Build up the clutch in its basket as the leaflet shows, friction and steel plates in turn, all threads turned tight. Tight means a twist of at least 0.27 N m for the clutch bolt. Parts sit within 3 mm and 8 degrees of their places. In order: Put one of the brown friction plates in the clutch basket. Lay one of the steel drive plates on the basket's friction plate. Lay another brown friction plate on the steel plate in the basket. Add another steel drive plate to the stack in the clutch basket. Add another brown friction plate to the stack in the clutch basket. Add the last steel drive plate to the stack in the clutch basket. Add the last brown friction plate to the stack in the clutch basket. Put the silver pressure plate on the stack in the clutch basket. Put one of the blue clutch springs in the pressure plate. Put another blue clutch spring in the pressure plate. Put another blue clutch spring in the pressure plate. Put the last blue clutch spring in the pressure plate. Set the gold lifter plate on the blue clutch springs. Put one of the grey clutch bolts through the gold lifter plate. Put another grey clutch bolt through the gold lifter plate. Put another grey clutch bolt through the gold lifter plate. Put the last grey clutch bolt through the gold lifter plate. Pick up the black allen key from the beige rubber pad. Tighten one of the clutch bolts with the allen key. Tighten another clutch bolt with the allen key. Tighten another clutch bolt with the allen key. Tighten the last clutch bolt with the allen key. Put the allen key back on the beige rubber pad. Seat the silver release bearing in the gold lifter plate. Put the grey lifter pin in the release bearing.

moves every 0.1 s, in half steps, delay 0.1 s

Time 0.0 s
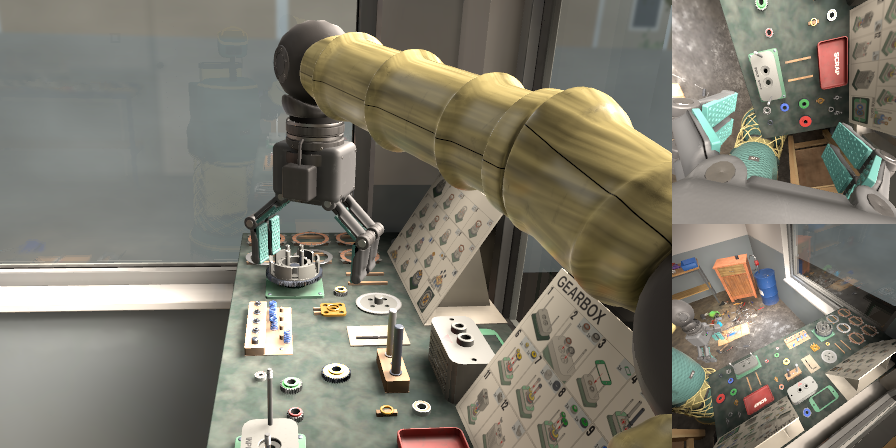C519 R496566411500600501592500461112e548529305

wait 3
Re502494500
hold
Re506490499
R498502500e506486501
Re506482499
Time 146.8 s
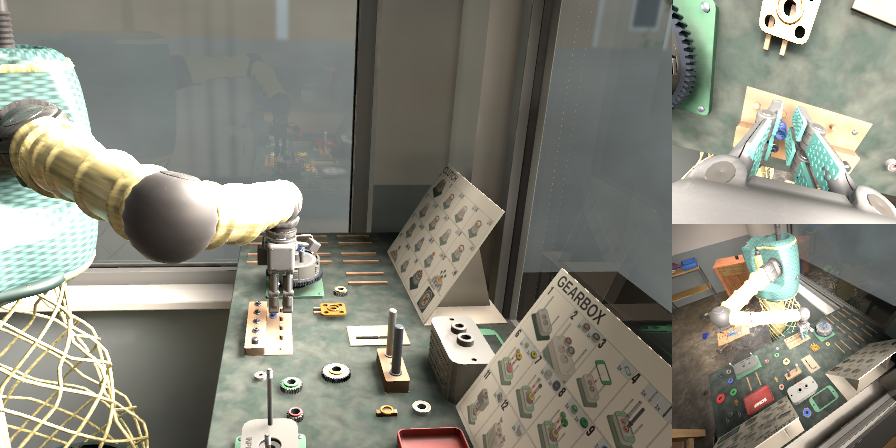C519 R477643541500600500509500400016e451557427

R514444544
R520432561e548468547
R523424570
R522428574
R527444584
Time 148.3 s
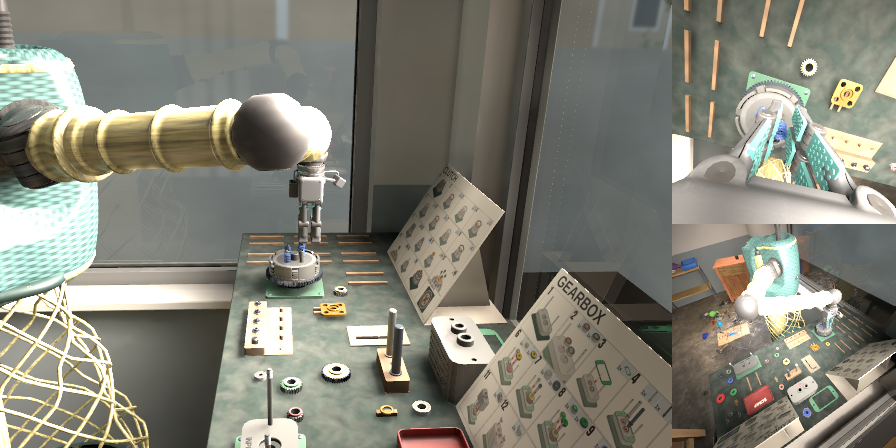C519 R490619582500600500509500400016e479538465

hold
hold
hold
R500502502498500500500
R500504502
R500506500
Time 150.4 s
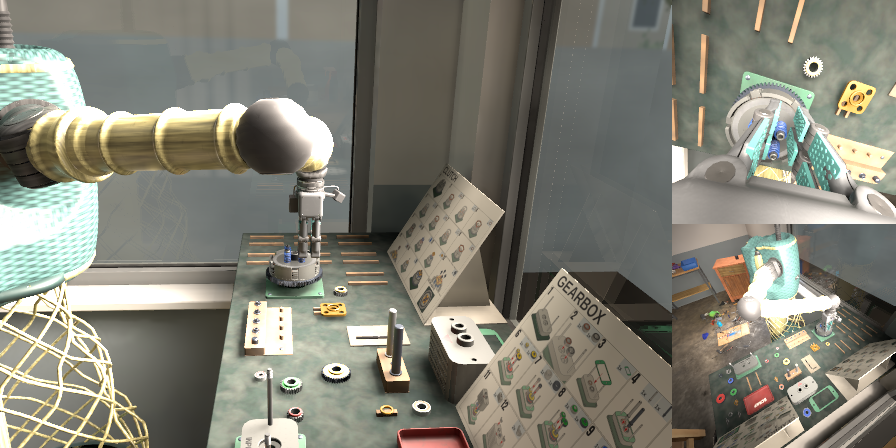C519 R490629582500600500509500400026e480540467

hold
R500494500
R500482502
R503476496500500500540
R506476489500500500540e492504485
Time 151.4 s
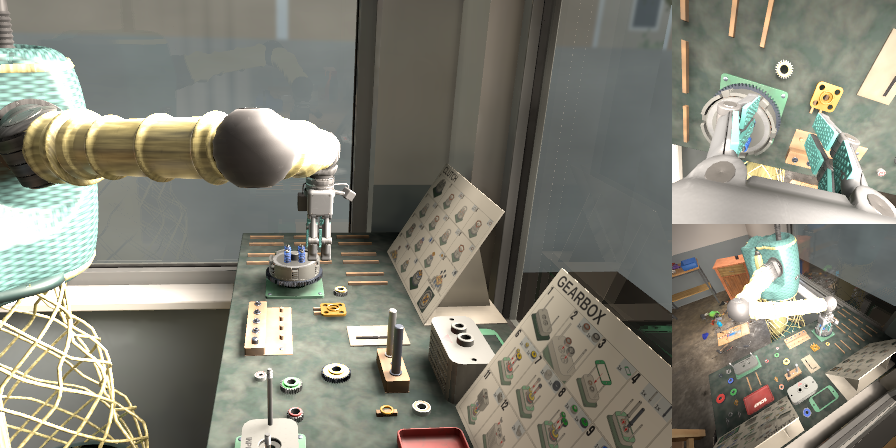C519 R497624568500600500509500400071e474541455

R534552430498502500500e468536449
R528562441
R522562455
R512552469
R506536487500500498500
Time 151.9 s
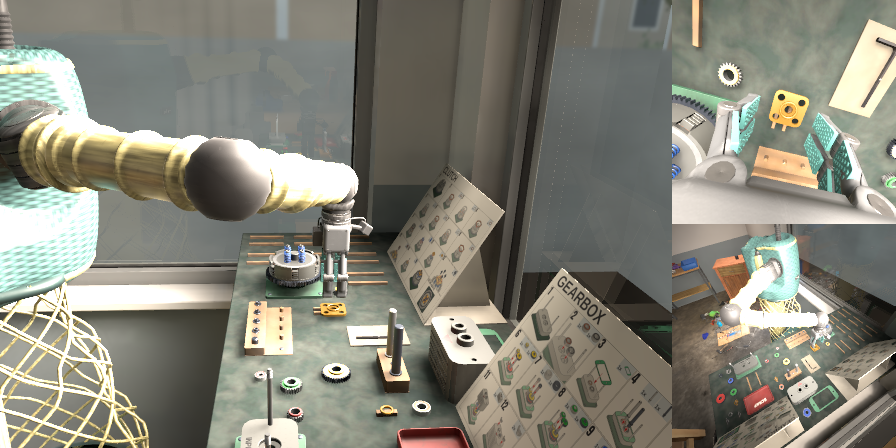C519 R505639552499600499508500400071e466549443

R500520498
hold
R500500502
hold
hold
R498506500
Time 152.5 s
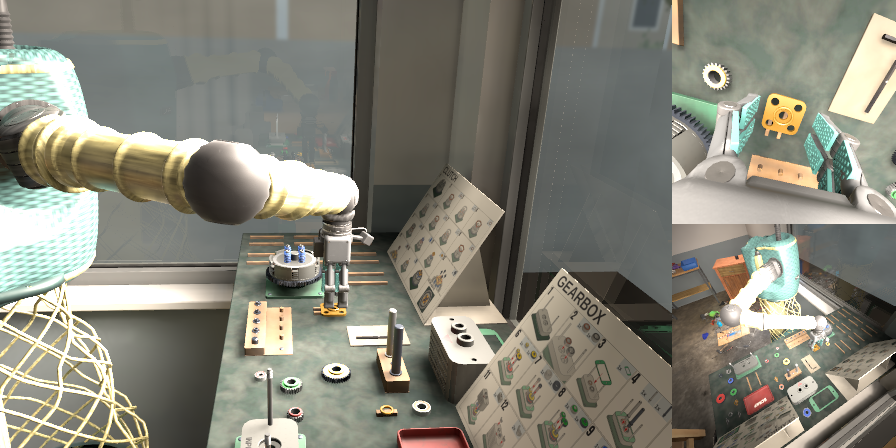C519 R506643551500600500508500400071e466551443

R498512500
R498520502
R498524502
R498520500
R498514500
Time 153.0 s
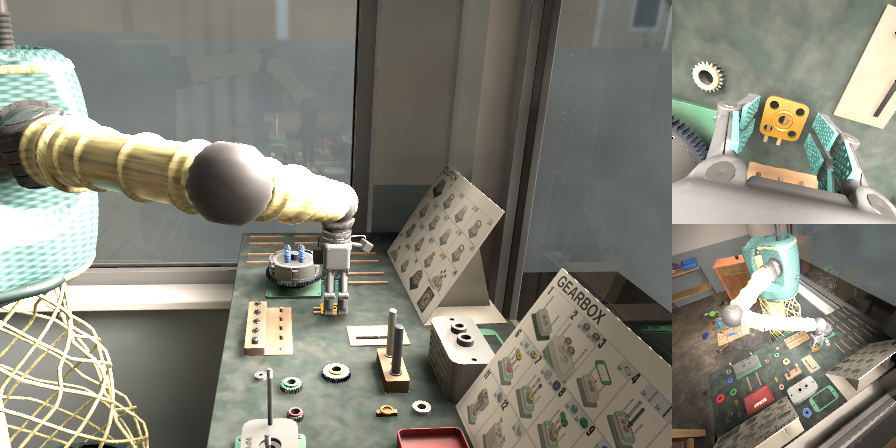C519 R506648551500600500508500400071e467551444

hold
R498502502
R498500502500500500477
hold
hold
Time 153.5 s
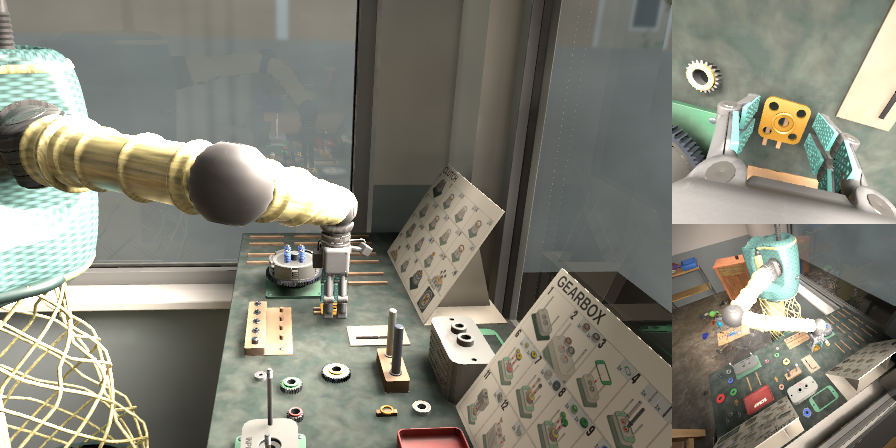C519 R505649551500600500508500400067e467551444

hold
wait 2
R500488502
R497474504
R492460511e497498496
R485446522
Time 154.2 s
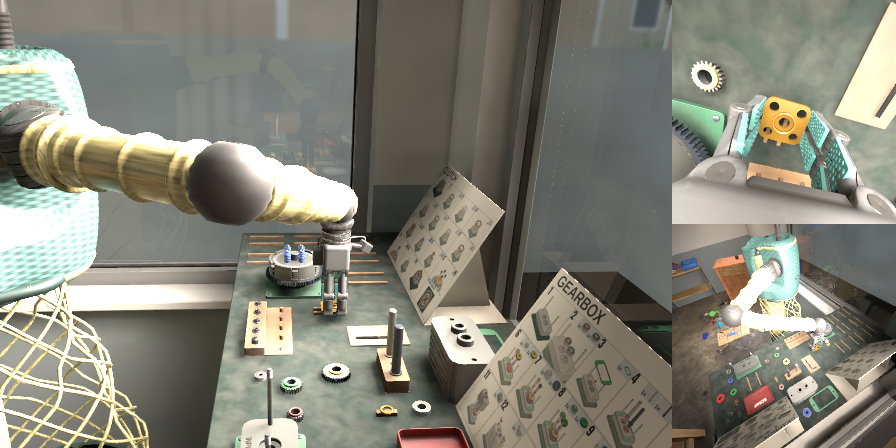C519 R505647551500600500508500400056e467551444

R475432535
R467420548
R460422557
R455432567e527472540
R449458576
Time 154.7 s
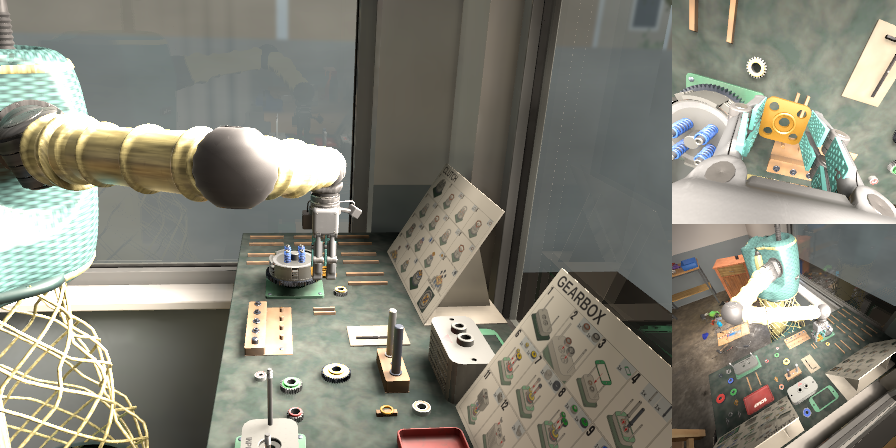C519 R498628561500600500508500400056e469545448

R442482583
R445492581
R450496570e533484567
R466502546
R485508522
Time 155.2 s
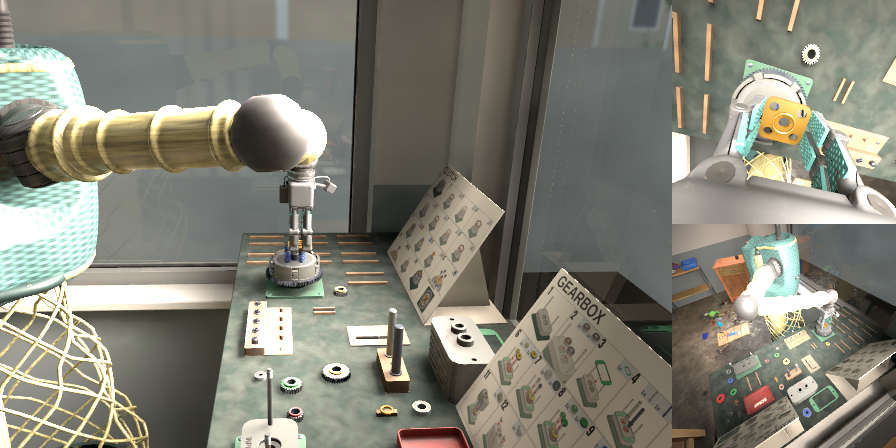C519 R483622582500600499508499400056e479538466

R495510507
R496506503
R497502504
hold
hold
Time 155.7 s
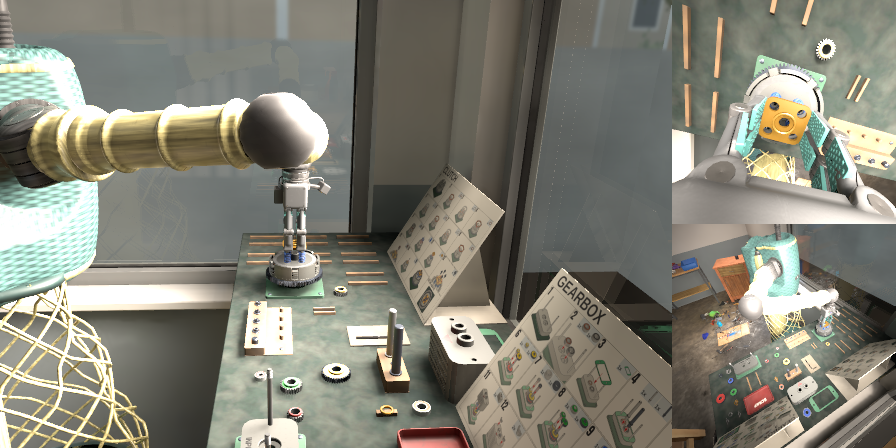C519 R481624586500600500508500400056e481538469

hold
R498498502
R498498502
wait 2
R500500500
R500502500
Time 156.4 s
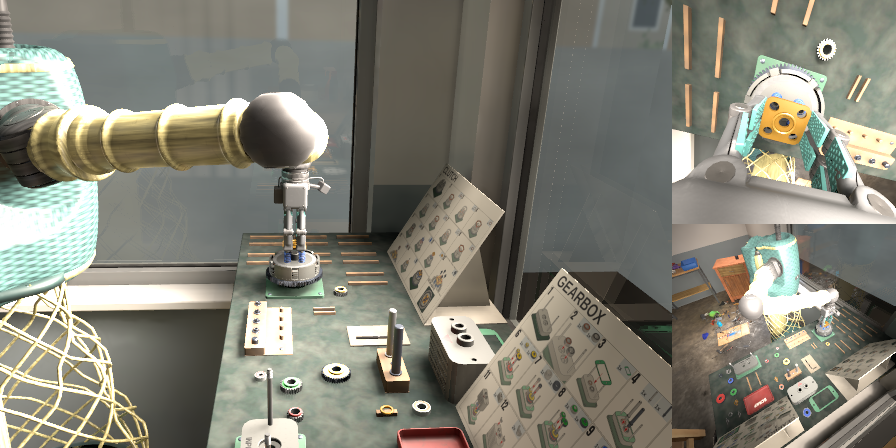C519 R481624586500600500508500400056e481538469

R500504500
R500506502
R500508502
R500508500
R498506500
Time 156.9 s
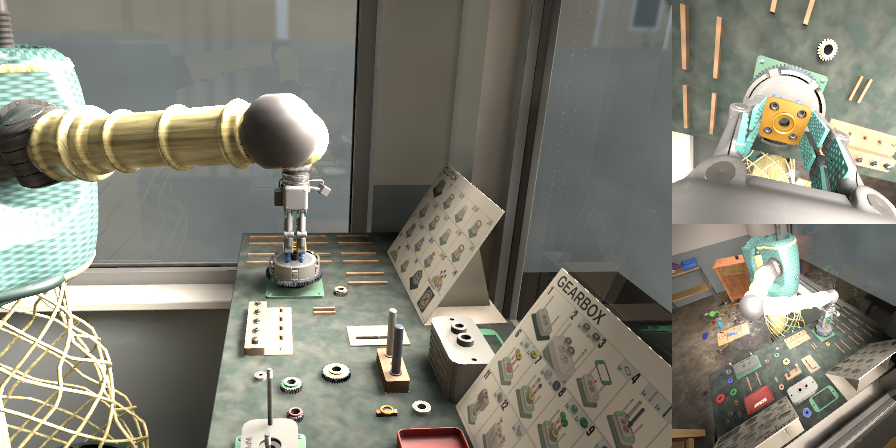C519 R481626586500600500508500400056e482538470

hold
hold
hold
R500502500498500498510
R500502500498500498508
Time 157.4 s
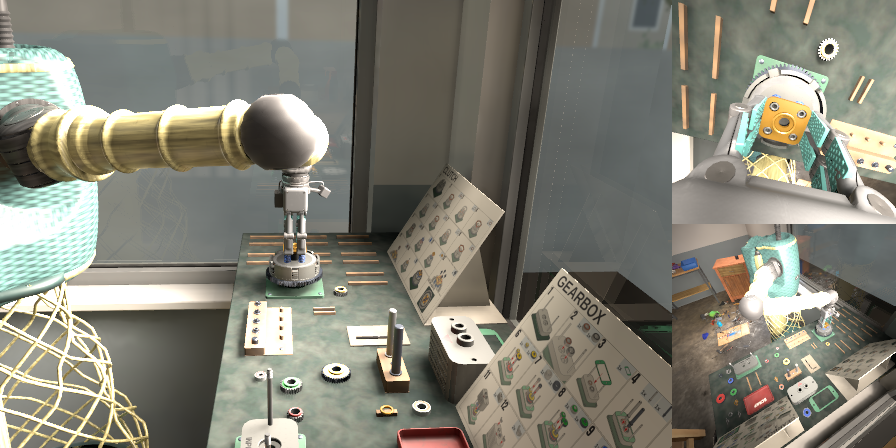C519 R481627586500600500508500400056e481538469

R498500502500500500500
hold
R500492500
R500482500
R497476496500500500460
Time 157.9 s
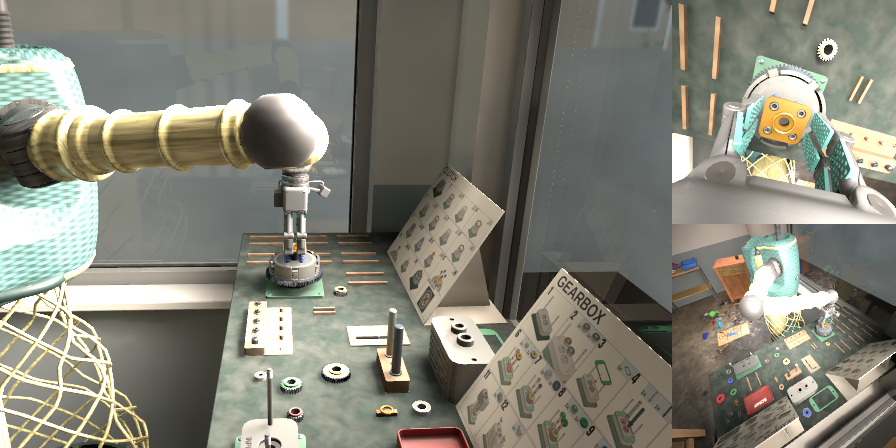C519 R481626586500600500508500400064e481538469

R492478485500500500460
R484484466500500500470e481510461
R474490440e467520433
R466498419e453526415
R462502410e443532410
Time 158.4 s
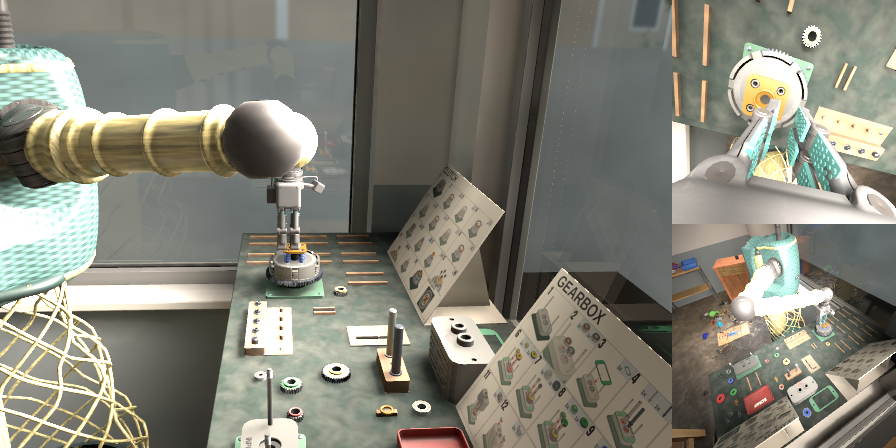C519 R477622575501600500508500400022e476539460

R461514412498498500500e441540411
R464536419
R471554430
R477562446500500502500
R484556466
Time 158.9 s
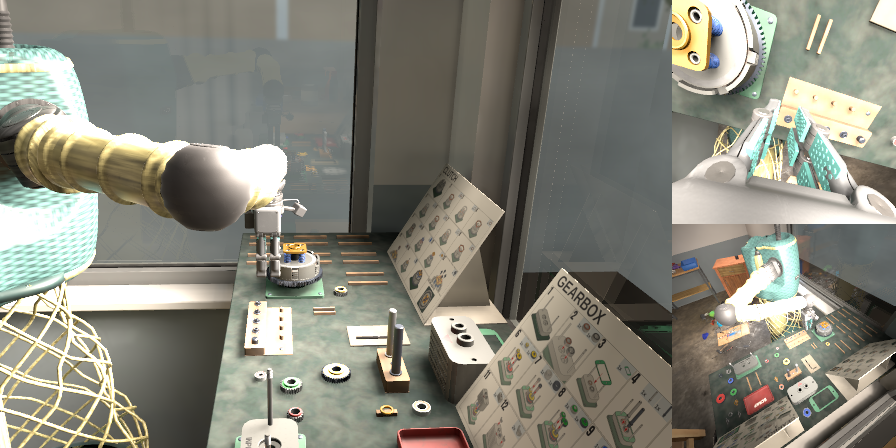C519 R468631553501600500509500400022e461550436

R494534487
R496518497
R498510502
R500506502
R500502500
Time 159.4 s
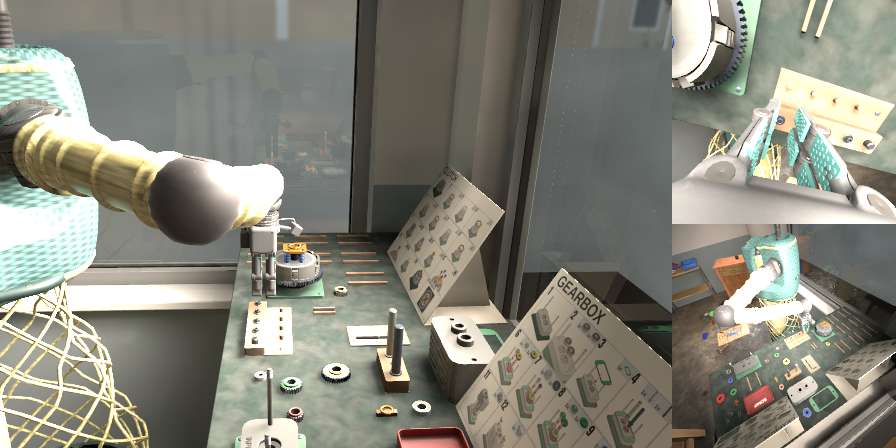C519 R466639550500600500509500400022e457554433

hold
hold
hold
hold
R500506502500500500493
R499516504
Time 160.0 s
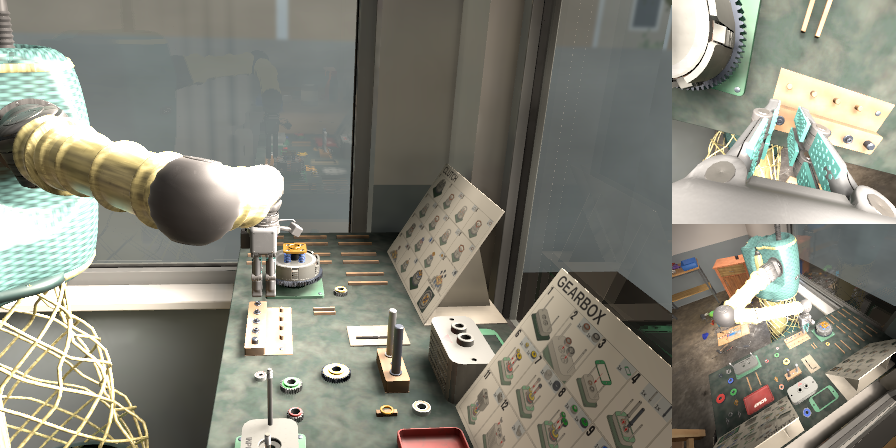C519 R467639550500600500509500400022e457554433

R499524504
R502528502
R502524502
R500516502
R498508500
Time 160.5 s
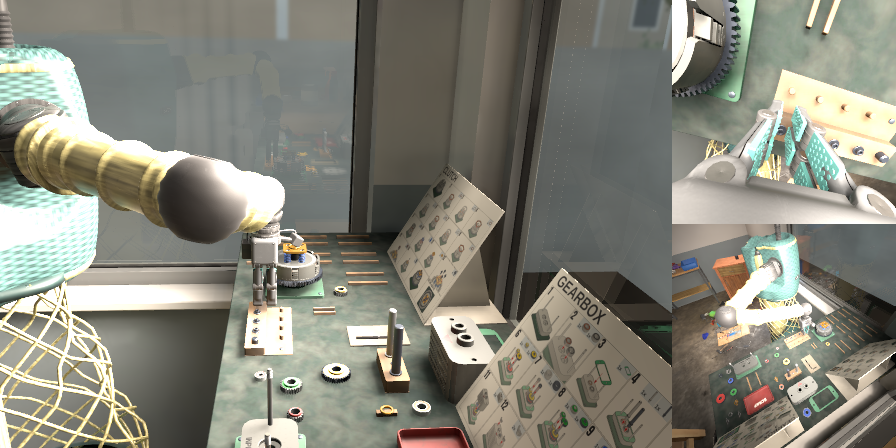C519 R467645551500600500509500400015e460554435

hold
hold
R500502502498500500492
R500502502498500500492
R500500500500500500492
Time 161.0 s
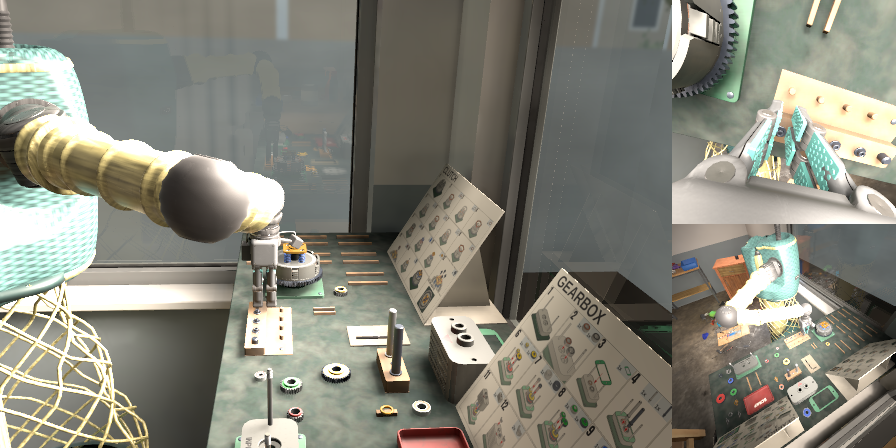C519 R467646551500600499509499400014e460554436

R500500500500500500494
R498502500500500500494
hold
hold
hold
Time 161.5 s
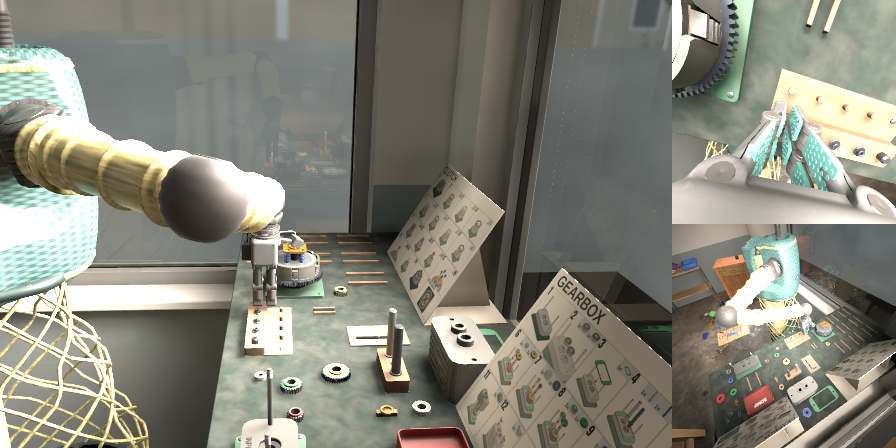C519 R467646550500600500509500400008e460554436

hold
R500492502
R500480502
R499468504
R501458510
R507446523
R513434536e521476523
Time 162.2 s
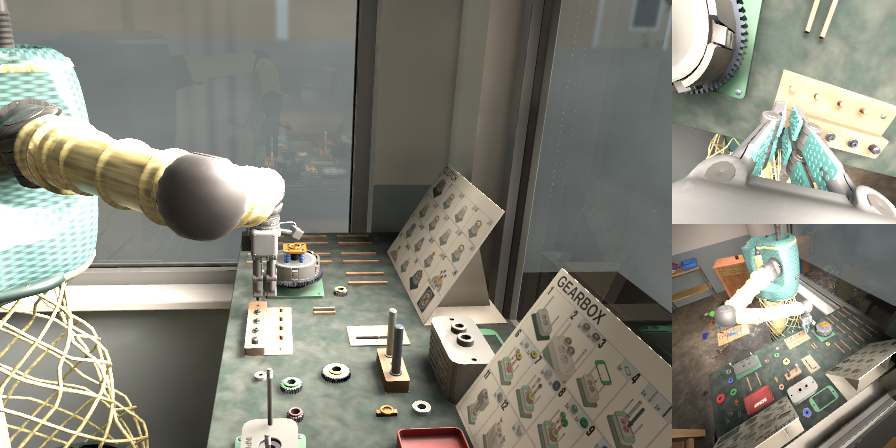C519 R467638552500600500509500400008e460552436

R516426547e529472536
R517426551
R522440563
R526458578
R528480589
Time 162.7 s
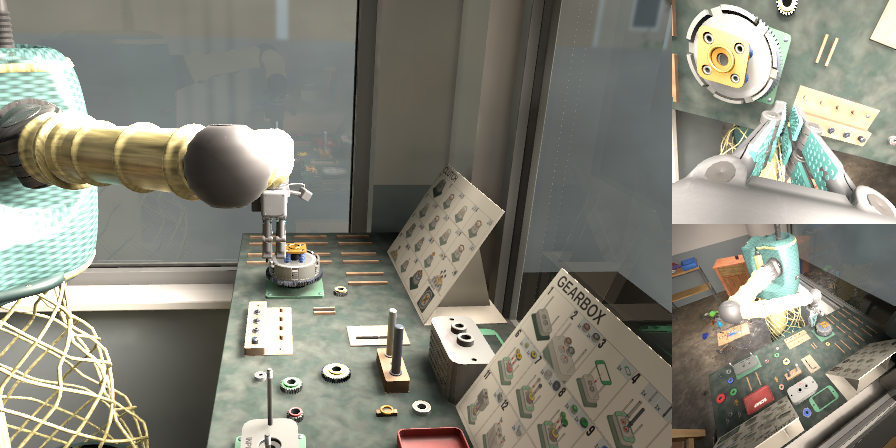C519 R472621564500600500509500400008e468544446

R530494589e552472594
R527500582
R523502570
R514506544
R506508519
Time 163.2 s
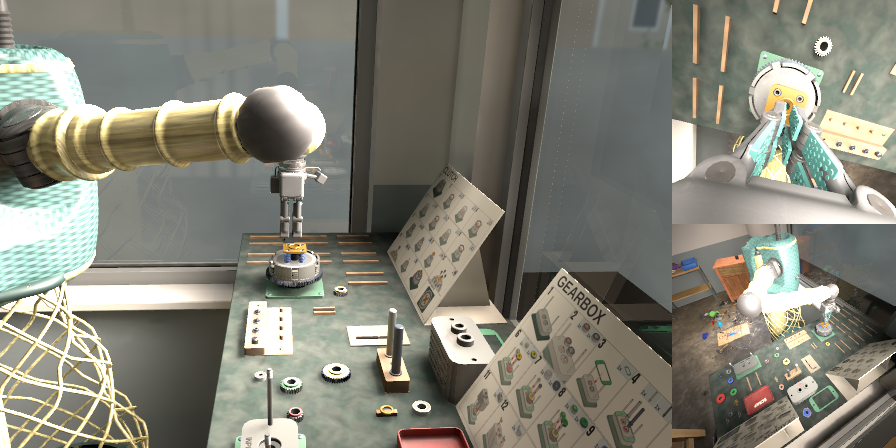C519 R479618587499600499509499400008e481535470

R501508506
R501506504
hold
hold
hold
